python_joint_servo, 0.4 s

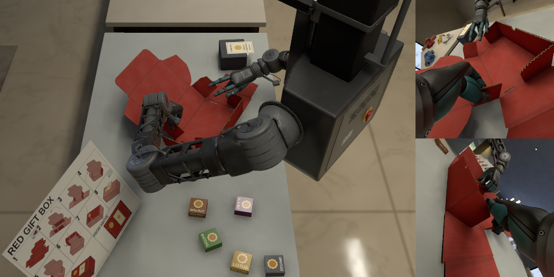R joints 8 44 -31 80 122 -40 -116, 508 -242 32, 45 31 -84, 20 88 43, 0, tips 47 105 75, 27 143 96, 5 40 64, -17 144 98. L joints 54 31 -82 82 76 -45 -34, 528 56 72, 4 9 -99, -23 97 8, 0, tips 15 -38 125, 19 -50 118, 4 -51 116, -12 -50 112. Torso joints 450. Base. Camera -321 872 1416, 41 -49 -77, -76 -65 1
right.servo_j([0.131, 0.767, -0.543, 1.395, 2.131, -0.692, -2.026])
right.gripper.move(0.000)
right.move_thumb(0.047, 0.105, 0.075)
right.move_index(0.027, 0.143, 0.096)
right.move_middle(0.005, 0.040, 0.064)
right.move_ring(-0.017, 0.144, 0.098)
left.servo_j([0.950, 0.549, -1.425, 1.429, 1.326, -0.793, -0.592])
left.gripper.move(0.000)
left.move_thumb(0.015, -0.038, 0.125)
left.move_index(0.019, -0.050, 0.118)
left.move_middle(0.004, -0.051, 0.116)
left.move_ring(-0.012, -0.050, 0.112)
torso.move(0.450)
base.move(0.000, 0.000, 0.000)

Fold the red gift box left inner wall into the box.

right.servo_j([0.120, 0.757, -0.538, 1.386, 2.124, -0.681, -2.058])
right.move_thumb(0.052, 0.101, 0.079)
right.move_index(0.027, 0.144, 0.097)
left.servo_j([0.942, 0.606, -1.475, 1.578, 1.176, -0.746, -0.424])
left.move_thumb(0.018, -0.068, 0.111)
left.move_index(0.020, -0.042, 0.113)
left.move_middle(0.005, -0.045, 0.112)
left.move_ring(-0.011, -0.041, 0.106)
torso.move(0.448)
